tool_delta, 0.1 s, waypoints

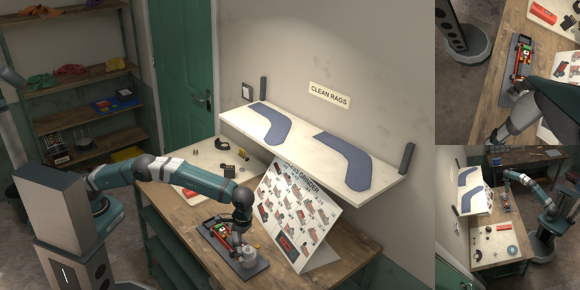R 51 1009 868, 5 80 -60, -7 60 80, 96, tips 15 -12 123, 21 102 125, 4 107 126. Base. Camera 1139, -1 54 84, 100 2 0

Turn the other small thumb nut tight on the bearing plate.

R466512493500443425500t500500500i500505498m500501500 B500500499
